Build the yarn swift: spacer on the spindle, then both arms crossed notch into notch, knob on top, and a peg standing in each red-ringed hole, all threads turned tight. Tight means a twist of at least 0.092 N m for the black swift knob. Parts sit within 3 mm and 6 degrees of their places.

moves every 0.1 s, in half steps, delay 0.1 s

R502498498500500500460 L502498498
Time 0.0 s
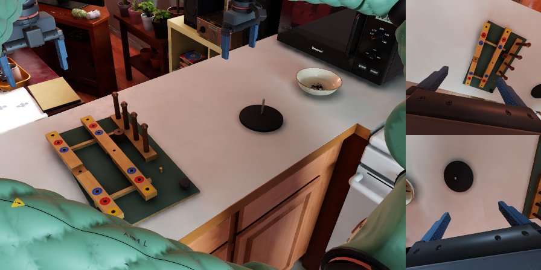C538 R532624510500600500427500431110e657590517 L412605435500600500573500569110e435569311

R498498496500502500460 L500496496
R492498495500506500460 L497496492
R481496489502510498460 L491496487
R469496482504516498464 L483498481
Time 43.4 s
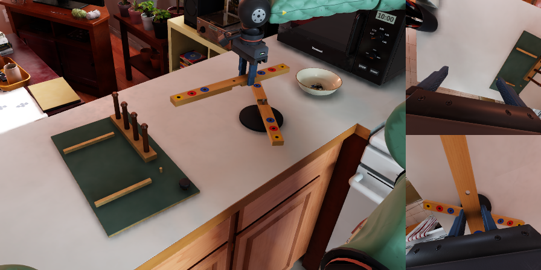C538 R545643499500600500457500590033e672579510 L373605397500600500573500569110e432580288

R582520528500536500500e568534497
R580528528500536500500e564538495
R572536525500532500500e556548500
R560540520500526500500e545566509
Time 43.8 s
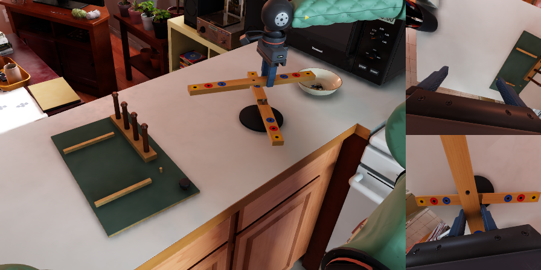C538 R560649505500600500479500598033e688588508 L373605397500600500573500569110e432580288

R541540513500518500500e525556510
R527538508500512500500
R512524503500506500500
R504510498
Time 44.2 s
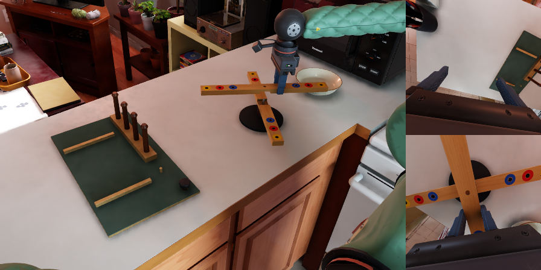C538 R567657507500600500491500600033e694597509 L373605397500600500573500569110e432580288

hold
R502498498
hold
hold
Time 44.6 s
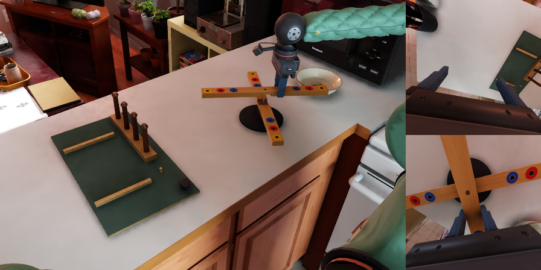C538 R567658507500600500492500600033e694597509 L373605397500600500573500569110e432580288

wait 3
R500498498
hold
R500496498
hold
R502496498
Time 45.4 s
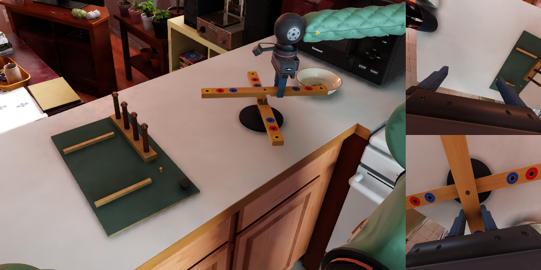C538 R567658507500600500492500600033e694597509 L373605397500600500573500569110e432580288

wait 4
R502502498
R502510498
R504516498
R504520498
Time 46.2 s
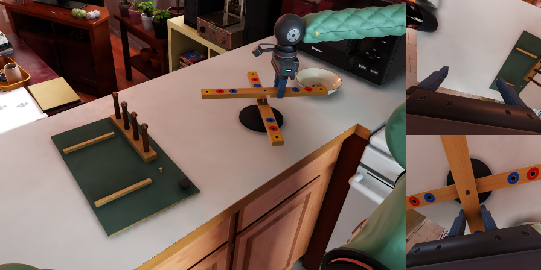C538 R567661507500600500492500600033e694598510 L373605397500600500573500569110e432580288

R504518498500498502500
R502512498
R502504498
R502500498500500500500
